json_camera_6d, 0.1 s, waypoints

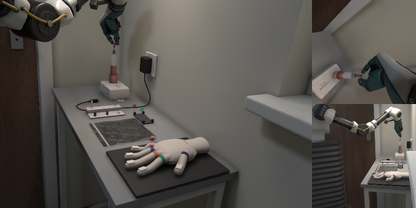R -161 -240 1028, 20 82 54, -70 -27 66, 5, tips 15 32 124, 15 61 125, 6 43 73, -10 40 66, -22 40 59. Base. Camera 345, 9 -94 -34
{"arm": {"position": [-0.161, -0.240, 1.028], "rotation": [-0.685, 0.511, -0.519, -0.701, -0.268, 0.661], "gripper": 0.005, "thumb": [0.015, 0.032, 0.124], "index": [0.015, 0.061, 0.125], "middle": [0.006, 0.043, 0.073], "ring": [-0.010, 0.040, 0.066], "little": [-0.022, 0.040, 0.059]}, "base": [0.000, 0.000, 0.000]}

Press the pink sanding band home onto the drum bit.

{"arm": {"position": [-0.158, -0.251, 1.028], "rotation": [-0.771, 0.388, -0.505, -0.636, -0.439, 0.635], "gripper": 0.005, "thumb": [0.015, 0.032, 0.124], "index": [0.015, 0.061, 0.125], "middle": [0.006, 0.044, 0.074], "ring": [-0.010, 0.040, 0.065], "little": [-0.021, 0.039, 0.059]}, "base": [0.000, 0.001, 0.001]}
